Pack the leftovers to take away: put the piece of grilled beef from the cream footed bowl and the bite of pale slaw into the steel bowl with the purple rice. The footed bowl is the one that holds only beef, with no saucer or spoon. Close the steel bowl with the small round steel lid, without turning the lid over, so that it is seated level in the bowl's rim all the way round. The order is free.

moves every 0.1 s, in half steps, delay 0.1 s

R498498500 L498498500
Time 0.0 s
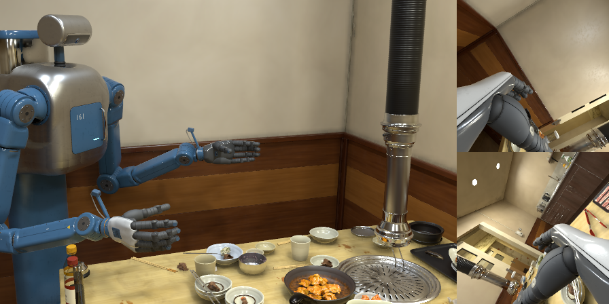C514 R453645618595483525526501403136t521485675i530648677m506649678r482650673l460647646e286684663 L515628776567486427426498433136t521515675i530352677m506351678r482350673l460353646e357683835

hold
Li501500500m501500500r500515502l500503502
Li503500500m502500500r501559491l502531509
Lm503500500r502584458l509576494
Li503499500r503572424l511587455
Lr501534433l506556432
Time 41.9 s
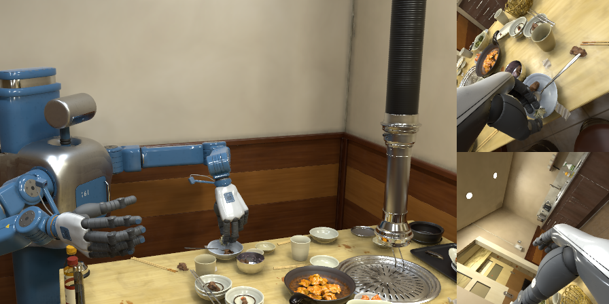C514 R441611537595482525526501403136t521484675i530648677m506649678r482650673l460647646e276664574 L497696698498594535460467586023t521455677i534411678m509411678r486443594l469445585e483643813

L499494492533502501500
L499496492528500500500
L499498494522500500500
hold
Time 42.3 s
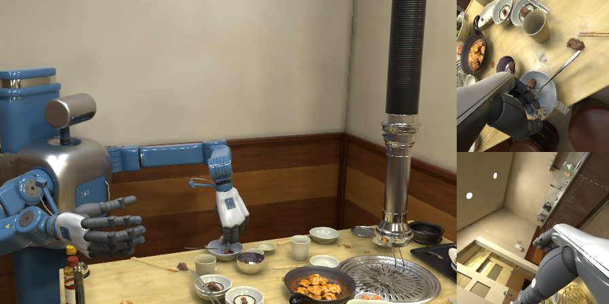C514 R441612537595482525526501403136t521484675i530648677m506649678r482650673l460647646e276664574 L497695697496583555461448576023t521455677i534411678m509411678r486443594l469445585e484638797

L498498500504502499500
hold
hold
hold
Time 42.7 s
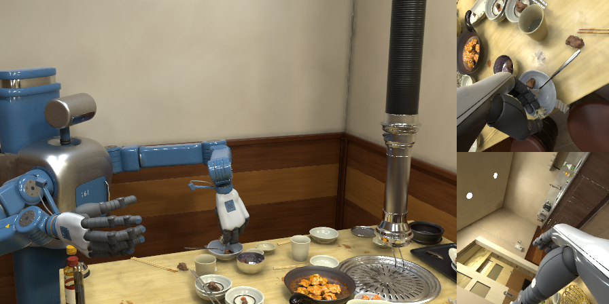C514 R441611537595482525526501403136t521484675i530648677m506649678r482650673l460647646e276664574 L497694697497580560461444573023t521455677i534411678m509411678r486443594l469445585e484637793

L501498504494500499500
L499498508490500500500
L500500510484500499500
L499502508480498499500e501512544
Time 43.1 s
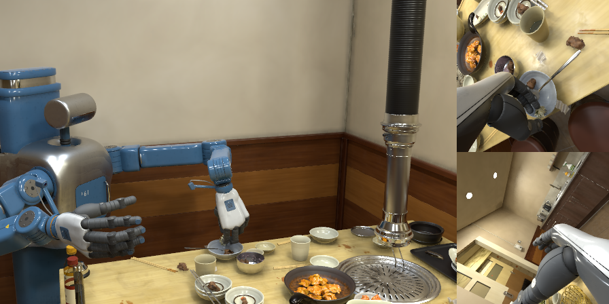C514 R441612537595482525526501403136t521484675i530648677m506649678r482650673l460647646e276664574 L497694697497582557461446575023t521455677i534411678m509411678r486443594l469445585e484637796

L500500510477498498500
L500500510477500498500
L500502510477500498500
L499502508476500500500
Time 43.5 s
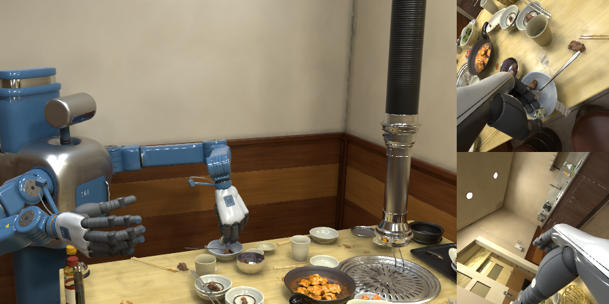C514 R441611537595482525526501403136t521484675i530648677m506649678r482650673l460647646e276664574 L497695697498590544460459582023t521455677i534411678m509411678r486443594l469445585e484640807

L499502508476500500500
L499502508478500500500
L499504506482500499500
L499502506486498498500
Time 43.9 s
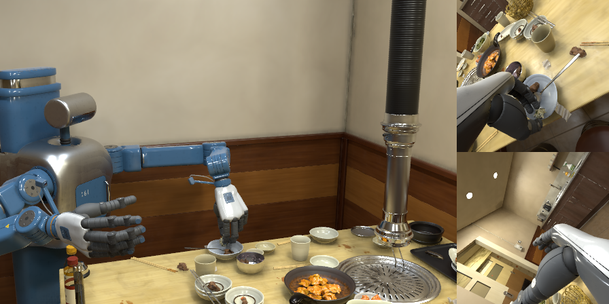C514 R441611537595482525526501403136t521484675i530648677m506649678r482650673l460647646e276664574 L496697698499596528460474588023t521455677i534411678m509411678r486443594l469445585e483645818

hold
L498498502496500501500
hold
hold
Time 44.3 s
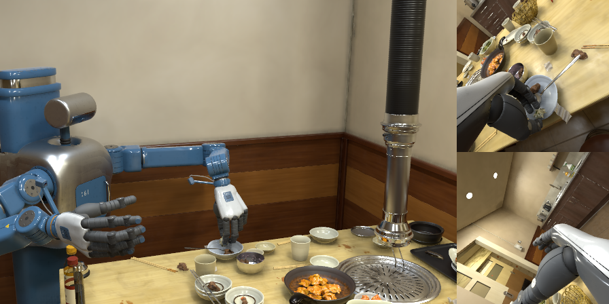C514 R441611537595482525526501403136t521484675i530648677m506649678r482650673l460647646e276664574 L496697698500598521460480589023t521455677i534411678m509411678r486443594l469445585e482647823

L501492506494500499500
L504488510485502496500
L504488515475504494500
L505494517466504491500
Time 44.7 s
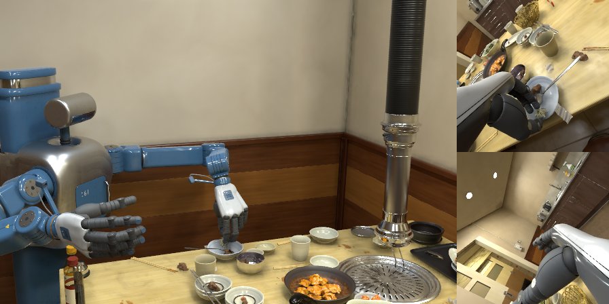C514 R441612537595482525526501403136t521484675i530648677m506649678r482650673l460647646e276664574 L497696698501599516460485590023t521455677i534411678m509411678r486443594l469445585e481648826

L505500519464504492500
L505504519462504492500
L503506518462504492500e464536579
L503508518462504492500e461536575
